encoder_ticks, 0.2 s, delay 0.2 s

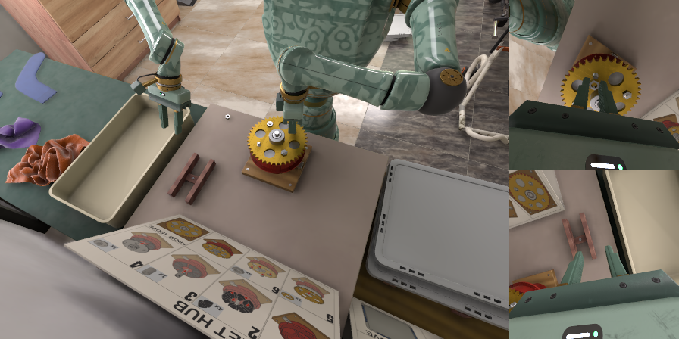R joints 109 54 -112 109 -131 76 43, 540 -279 186, 44 -3 -90, -7 -100 0, 40. L joints 86 21 -85 109 -136 116 158, 392 40 162, 0 0 -100, 94 33 0, 18. Torso joints 386. Base. Camera 842 193 755, -41 -28 -87, -43 90 -9
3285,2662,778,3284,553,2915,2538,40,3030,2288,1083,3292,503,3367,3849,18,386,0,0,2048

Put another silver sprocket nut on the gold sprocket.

3285,2662,778,3284,553,2916,2538,40,3012,2303,1074,3302,491,3353,3853,0,386,0,0,2048
